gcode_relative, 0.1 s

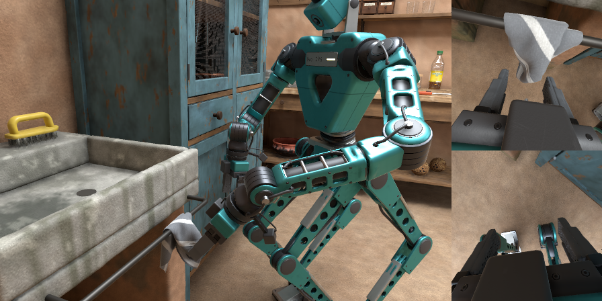R 363 -52 557, 9 -1 -100, -1 -100 1, 94. L 568 259 583, 44 -44 -78, -71 -71 0, 57. Camera 782 914 990, -36 -89 -26, -93 37 1

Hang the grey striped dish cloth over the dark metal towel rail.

T2 G91 G1 X-3.4 Y3.4 Z3.9 A0.0 B0.0 C0.0 S57.6
